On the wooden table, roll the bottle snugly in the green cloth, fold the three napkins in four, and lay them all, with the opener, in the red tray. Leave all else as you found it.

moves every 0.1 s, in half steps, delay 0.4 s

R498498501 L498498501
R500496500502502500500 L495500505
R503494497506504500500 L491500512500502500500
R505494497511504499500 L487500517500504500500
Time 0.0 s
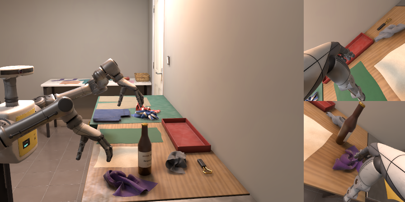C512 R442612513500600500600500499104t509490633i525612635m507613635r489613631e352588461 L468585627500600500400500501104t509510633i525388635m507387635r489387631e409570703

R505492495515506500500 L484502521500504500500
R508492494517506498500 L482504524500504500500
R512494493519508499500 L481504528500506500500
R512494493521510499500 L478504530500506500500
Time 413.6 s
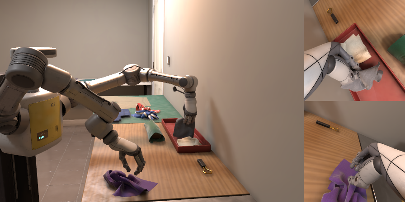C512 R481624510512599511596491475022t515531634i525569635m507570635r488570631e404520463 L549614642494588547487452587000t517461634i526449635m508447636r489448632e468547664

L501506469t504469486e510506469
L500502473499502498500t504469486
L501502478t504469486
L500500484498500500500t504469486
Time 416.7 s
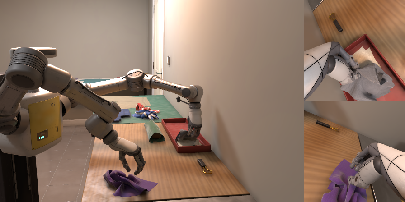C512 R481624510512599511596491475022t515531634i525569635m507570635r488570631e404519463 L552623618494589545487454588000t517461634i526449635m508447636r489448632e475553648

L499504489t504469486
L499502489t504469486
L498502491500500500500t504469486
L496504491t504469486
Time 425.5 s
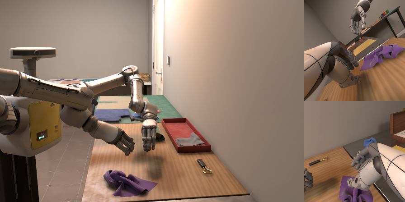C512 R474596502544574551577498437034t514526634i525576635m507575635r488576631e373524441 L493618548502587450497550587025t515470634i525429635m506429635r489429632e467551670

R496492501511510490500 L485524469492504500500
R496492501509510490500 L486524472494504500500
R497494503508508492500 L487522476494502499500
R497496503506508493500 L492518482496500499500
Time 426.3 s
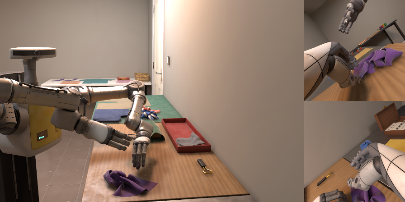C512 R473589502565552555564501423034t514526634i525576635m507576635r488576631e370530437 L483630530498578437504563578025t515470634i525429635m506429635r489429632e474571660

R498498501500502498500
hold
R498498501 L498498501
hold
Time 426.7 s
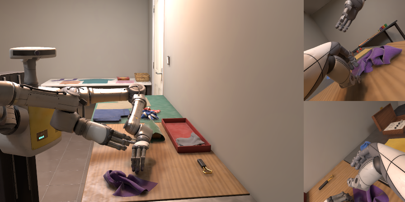C512 R473589502569548554561500421034t514526634i525576635m507576635r488576631e371532436 L483633527497577436503564577025t515470634i525429635m506429635r489429632e475575658

hold
hold
L498500501
hold
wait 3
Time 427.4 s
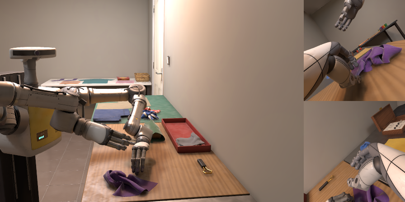C512 R472589502570547554561500421034t514526634i525576635m507576635r488576631e371532436 L483634527497577436503564577025t515470634i525429635m506429635r489429632e475575657

L495500497
L493502494
L494502492
L494502492
L494500490
L496498491
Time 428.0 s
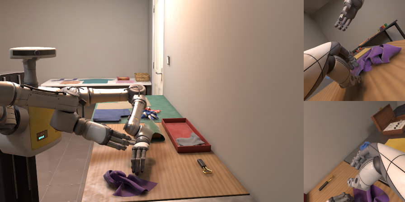C512 R472589502570547554561500421034t514526634i525576635m507576635r488576631e371532436 L483634526497577436503564576025t515470634i525429635m506429635r489429632e475575657

L496498491
L497498489
L497498489
L497498489
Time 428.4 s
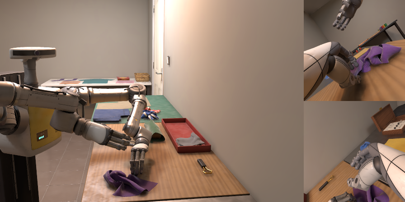C512 R472589502570547554561500421034t514526634i525576635m507576635r488576631e371532436 L482635524497577436503564577024t515470634i525429635m506429635r489429632e476574654

L498498491
L498498491
L497498489
L497498489
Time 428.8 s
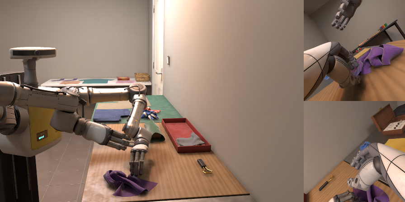C512 R472589502570547554561500421034t514526634i525576635m507576635r488576631e371532436 L481635522497577436503564577024t515470634i525429635m506429635r489429632e477573651

L499498489
L498498491
L498498493
L498498493
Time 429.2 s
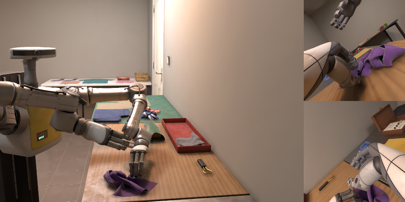C512 R472589502570547554561500421034t514526634i525576635m507576635r488576631e371532436 L481635519497577436503564577024t515470634i525429635m506429635r489429632e477572648

hold
hold
hold
L498496508
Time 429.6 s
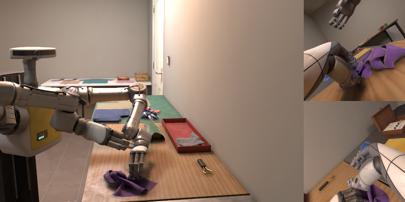C512 R472589502570547554561500421034t514526634i525576635m507576635r488576631e371532436 L481635517497577436503564577025t515470634i525429635m506429635r489429632e478572646

L497496512
L496496516
L495498519
L495498521
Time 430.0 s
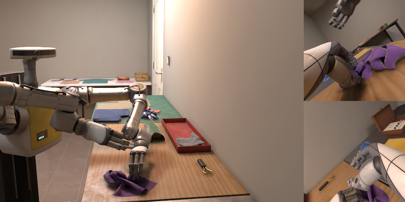C512 R472589502570547554561500421034t514526634i525576635m507576635r488576631e371532436 L481635517497577436503564577025t515470634i525429635m506429635r489429632e478572645

L495498519
L495498519
L493498519
L492500515
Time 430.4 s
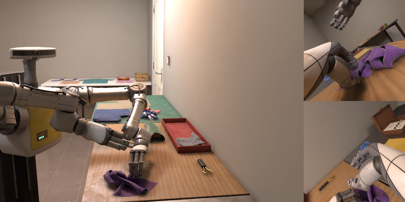C512 R472589502570547554561500421034t514526634i525576635m507576635r488576631e371532436 L481635520497577436503564577025t515470634i525429635m506429635r489429632e477571648

L493500511
hold
L497498503
hold
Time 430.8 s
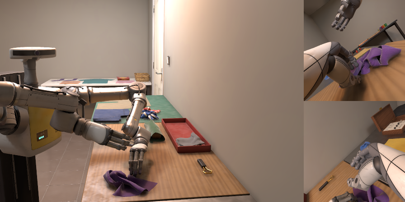C512 R472589502570547554561500421034t514526634i525576635m507576635r488576631e371532436 L480635524497577436503564577025t515470634i525429635m506429635r489429632e476572653

hold
R497494495 L498492501502506499500t500502500i500498500m500498500r500497499
R495488488 L500486502504510499500t499504500i500496500m500496500r500496499
R492484484 L501484502506510500500
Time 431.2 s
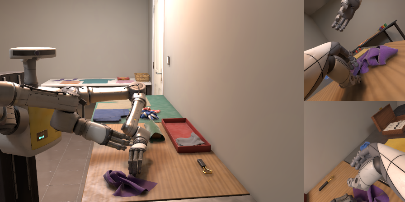C512 R472589502570547554561500421034t514526634i525576635m507576635r488576631e371532436 L480635525497577436503564577025t515470634i525429635m506429635r489429632e476572654

R490484481 L503482503509510498500e494554517
R491482479 L505482503511512499500e496546509
R491482479 L505480503513512499500e499536498
R492482475 L506480501515508498500e503508488
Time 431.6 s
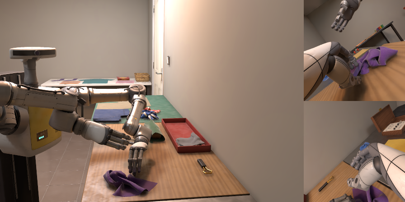C512 R472588500570547554561500420034t514526634i525576635m507576635r488576631e369532435 L480633526495578438507562578030t515473634i525426635m506426635r489426631e475575656

R492482475 L506482500517506498500e507478479
R492482473 L509484496523502498500e512448468
R493484471 L512486493528498497500e510428459
R494486474500498500500 L515486489532496496500
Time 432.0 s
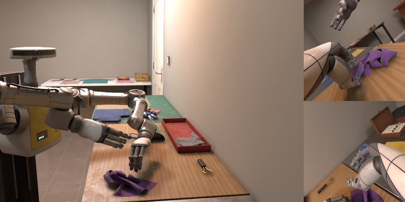C512 R470584495570547554561500421034t514526634i525576635m507576635r488576631e362532434 L482630527491584446515555582032t515474634i525425635m506425635r489425631e475583658

R494486474500496500500 L517486488534494494500
R495488478500496500500 L517488488532492494500
R496490484 L513492489526490494500
R496494491500498500500 L511494490520490495500
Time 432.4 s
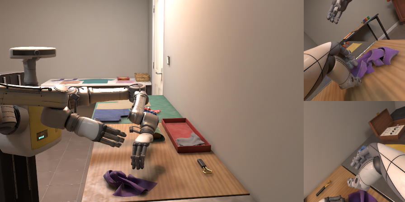C512 R469581489570547554561500421034t514526634i525576635m507576635r488576631e354533433 L484628526492592462517538591032t515474634i525425635m506425635r489425631e476572652

R497496495 L508496492513488497500
L506498493511484499500e493460469
R498498500 L505498495509478498500e493460471
R498498500 L504496493506474500500
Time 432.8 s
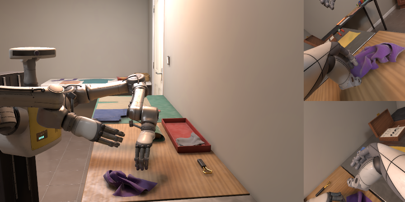C512 R468579484569547555563500422034t514526634i525576635m507576635r488576631e348535432 L488626524498599484512517598032t515474634i525425635m506425635r489425631e477558640

R498498500 L502498492506472500500
L503500495506468501500
R498498501 L503498495506464501500e500498484
L501498494506464501500
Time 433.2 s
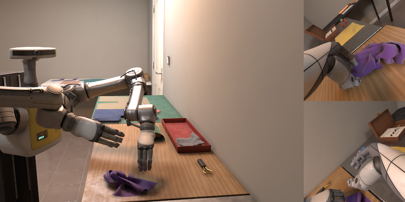C512 R468579483568547556563500422034t514526634i525576635m507576635r488576631e346535431 L490626522500600492498508600032t515474634i525425635m506425635r489425631e475549634

R498498501 L501498494504464501500
L501500494502464500500
L501498494502466500500
L501498496502468500500
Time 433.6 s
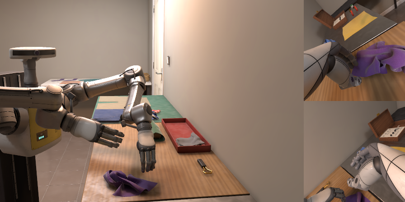C512 R468579483568547556563500422034t514526634i525576635m507576635r488576631e346535431 L491626520501600497473503596032t515474634i525425635m506425635r489425631e475546630

R498496501 L499500496502470500500e500502475
L497502495500468500500
L498502493500466498500
L497504495500466498500
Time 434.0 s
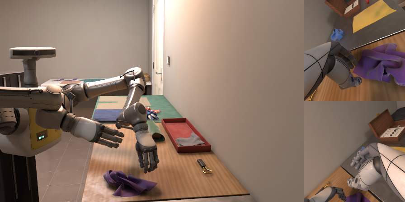C512 R468579483568547556563500422034t514526634i525576635m507576635r488576631e346535431 L492626519500600500449501586032t515474634i525425635m506425635r489425631e475549627

L497506495498468500500
R499498504 L497508495498470500500e498508467
L497510497499470498500
L497510497499474498500
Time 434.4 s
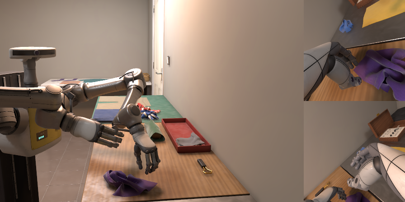C512 R468579482569547556563500422034t514526634i525576635m507576635r488576631e346535431 L492627517501600500429500570032t515474634i525425635m506425635r489425631e475550622

L499510498500480498500
L498510500500486500500
L498510501500492500500
L497512503500494500500
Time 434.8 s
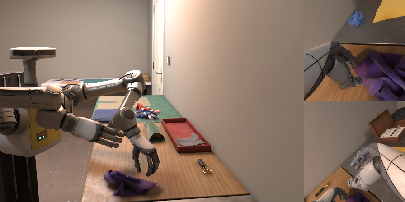C512 R468579483568547556563500422034t514526634i525576635m507576635r488576631e346535431 L491629516501600499415502552032t515474634i525425635m506425635r489425631e475551616

L498514501
L500514502500498500500
L500514502500498500500
L499512504
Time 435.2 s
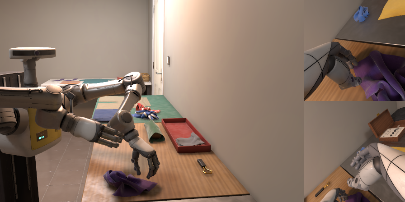C512 R468579483568547556563500422034t514526634i525576635m507576635r488576631e346535431 L491632515502600499410502543032t515474634i525425635m506425635r489425631e475553613

L499512504500498498500
L500510502
L498508501
hold
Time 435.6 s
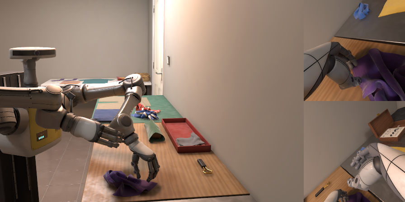C512 R468579483568547556563500422034t514526634i525576635m507576635r488576631e346535431 L491635515501600499409501542032t515474634i525425635m506425635r489425631e475556612

hold
L500498502
hold
hold
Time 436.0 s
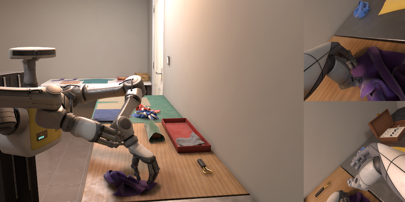C512 R468579483568547556563500422034t514526634i525576635m507576635r488576631e346535431 L491637515502600500409502541032t515474634i525425635m506425635r489425631e476558611

hold
hold
R499498504
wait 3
L498500501
L498502501
L499504504
L499506504
hold
hold
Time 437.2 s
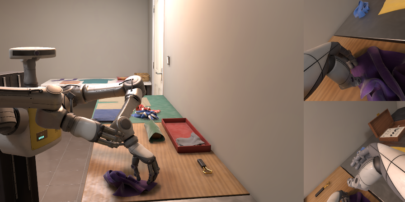C512 R468579483568547556563500422034t514526634i525576635m507576635r488576631e346535431 L491638515502600500409502541032t515474634i525425635m506425635r489425631e476558611

hold
hold
Lt500497500i500503500m500503500r500503500
Lt501495500i500505500m500505500r500504500
Lr500504500
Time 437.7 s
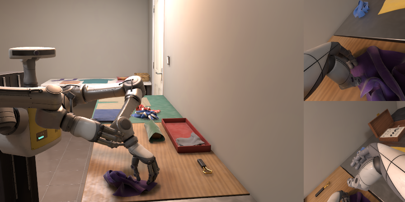C512 R468579483569547556563500422034t514526634i525576635m507576635r488576631e346535431 L491638515502600500409502541032t515474634i525425635m506425635r489425631e476558611

Li500505500m500505500r500504500
L501504502t501495500i500505500m500505500r500504500
Li500505500m500505500r500504500
L501504502498500500500t501494500i500505500m500505500r500504500
Lt501493500i500505500m500505500r500504500
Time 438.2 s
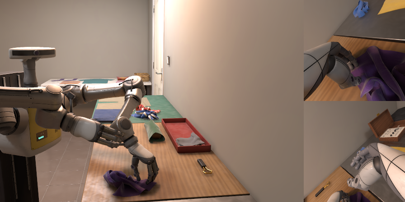C512 R468579483569547556563500422034t514526634i525576635m507576635r488576631e346535431 L491638515502600500409502541027t515473634i525430635m506429635r489429631e476558611

L500506502t501493500i500505500m500505500r500504500
Lt501492500i500505500m500505500r500504500
R500498502 Lt502491499i500505500m500505500r500504500
L501506502t502490499i500506500m500505500r500504500
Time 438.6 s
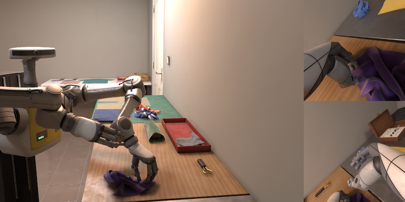C512 R468579483569547556563500422034t514526634i525576635m507576635r488576631e346535431 L491638515501600499409501541019t515471635i525436635m506435635r489434631e476558611

Lt502491499i500506499m500505500r500504500
Lt501492500i500506499m500505500r500504500
L499504504t501492499m500504500r500504500
Lt502490499r500504500
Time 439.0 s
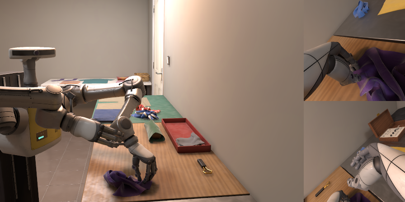C512 R468579483569547556563500422034t514526634i525576635m507576635r488576631e346535431 L491638515501600499409501541008t516466635i525442636m506442635r489439631e476558611

Lt502488497i499503499m500504498r500505500
L499508504t503476491i497510496m499508496
Lt504465485i495517493m499511494
L500506502t505463483i495518492m499512494
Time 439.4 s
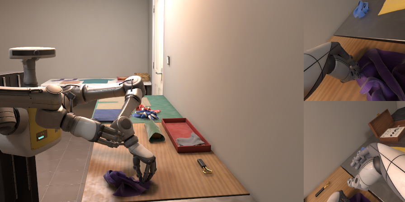C512 R468579483569547556563500422034t514526634i525576635m507576635r488576631e346535431 L491637515501600499409502541000t516461636i525447635m507446636r489444631e476558611

Lt505463483
Lt505463483
Lt505463483
Lt505463483
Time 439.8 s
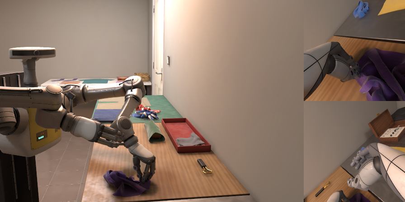C512 R468579483569547556563500422034t514526634i525576635m507576635r488576631e346535431 L491638515502600499409502541000t517460636i525447635m507446636r489449631e476558611

L499504504t505463483
Lt505463483
Lt505463483
Lt505463483
L497506503t505463483
Lt505463483
Lt505463483
Lt505463483
Lt505463483
Lt505463483
Lt505463483
L500500502t505463483
L499490504t505463483
L499478504t505463483
L499466504t505463483
L499456506500498500500t505463483
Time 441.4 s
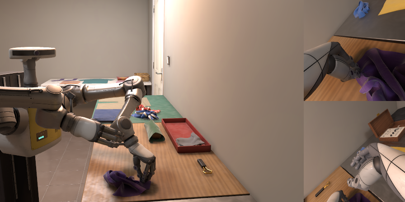C512 R468579483569547556563500422034t514526634i525576635m507576635r488576631e346535431 L491637515502600499409502541000t517460636i524448635m509447636r489449631e476558611

L500450508t505463483
L501444511502498500500t505463483e491460504
L503438511t505463483e490456508
L504434516500496500500t505463483e489456512
